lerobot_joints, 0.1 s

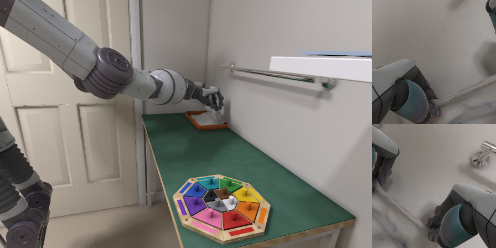R joints 58 6 -60 52 -25 -29 76, 952 80 860, 57 11 -82, 80 14 58, 0, tips 19 50 153, 35 57 153, 6 64 156. L joints 43 10 -8 58 4 -19 10, 970 266 856, 57 1 -82, -82 -3 -57, 0, tips 21 -49 153, 27 -67 156, 6 -57 152. Torso joints 559. Base. Camera 355 -900 1128, 37 87 -31, 92 -38 3
{"right_j1.pos": 57.8, "right_j2.pos": 6.1, "right_j3.pos": -60.1, "right_j4.pos": 52.1, "right_j5.pos": -25.4, "right_j6.pos": -28.7, "right_j7.pos": 76.2, "right_grip.pos": 0, "right_thumb_x.pos": 19.2, "right_thumb_y.pos": 49.8, "right_thumb_z.pos": 152.8, "right_index_x.pos": 34.7, "right_index_y.pos": 57.4, "right_index_z.pos": 153.3, "right_middle_x.pos": 6.2, "right_middle_y.pos": 64.3, "right_middle_z.pos": 156.3, "left_j1.pos": 43.0, "left_j2.pos": 9.9, "left_j3.pos": -8.4, "left_j4.pos": 58.0, "left_j5.pos": 4.1, "left_j6.pos": -19.2, "left_j7.pos": 9.8, "left_grip.pos": 0, "left_thumb_x.pos": 21.0, "left_thumb_y.pos": -49.0, "left_thumb_z.pos": 153.5, "left_index_x.pos": 27.3, "left_index_y.pos": -66.6, "left_index_z.pos": 155.7, "left_middle_x.pos": 5.8, "left_middle_y.pos": -56.9, "left_middle_z.pos": 152.5, "t1.pos": 558.8, "forward.pos": 0.0, "left.pos": 0.0, "turn_left.pos": 0.0}

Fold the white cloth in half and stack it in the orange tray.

{"right_j1.pos": 57.0, "right_j2.pos": 5.9, "right_j3.pos": -60.1, "right_j4.pos": 52.0, "right_j5.pos": -25.0, "right_j6.pos": -28.7, "right_j7.pos": 75.9, "right_grip.pos": 0, "right_thumb_x.pos": 24.1, "right_thumb_y.pos": 74.5, "right_thumb_z.pos": 143.1, "right_index_x.pos": 28.5, "right_index_y.pos": 43.9, "right_index_z.pos": 147.1, "right_middle_x.pos": 6.9, "right_middle_y.pos": 52.1, "right_middle_z.pos": 149.9, "left_j1.pos": 42.2, "left_j2.pos": 10.3, "left_j3.pos": -8.6, "left_j4.pos": 58.2, "left_j5.pos": 4.7, "left_j6.pos": -19.5, "left_j7.pos": 9.7, "left_grip.pos": 0, "left_thumb_x.pos": 24.4, "left_thumb_y.pos": -76.9, "left_thumb_z.pos": 141.5, "left_index_x.pos": 28.5, "left_index_y.pos": -46.0, "left_index_z.pos": 147.4, "left_middle_x.pos": 6.6, "left_middle_y.pos": -51.8, "left_middle_z.pos": 149.5, "t1.pos": 558.7, "forward.pos": -0.1, "left.pos": -0.1, "turn_left.pos": 0.0}
